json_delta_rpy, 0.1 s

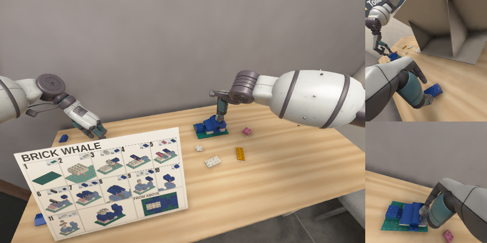R 771 -60 95, -5 6 -100, 100 8 -5, 14, tips 22 33 153, 23 78 154, 9 56 79. L 565 472 57, 1 1 -100, 12 99 1, 23, tips 21 -28 153, 22 -88 155, 8 -54 93. Base. Head 11 46. Camera 222 15 596, 68 13 -72, 19 -98 0

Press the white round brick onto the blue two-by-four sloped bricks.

{"right": {"position": {"x": -0.1, "y": -0.2, "z": 2.5}, "grip": 0.00}, "left": {"grip": 0.20}}
